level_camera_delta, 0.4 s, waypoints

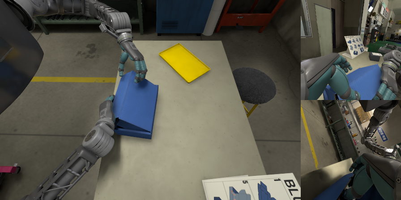R -162 583 287, 35 80 49, -44 -32 84, 55, tips 15 11 124, 21 82 126, 4 82 125, -13 82 122. L -98 462 379, -23 76 -61, -85 15 51, 68, tips 15 -5 124, 21 -88 125, 4 -88 125, -13 -89 121. Base. Camera 667, -2 87 50, 100 2 0

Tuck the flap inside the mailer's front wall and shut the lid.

R501500500500500502500t500500500m500500500r500500500 L495530490507513493501t500501500i500500500m500500500r500500500
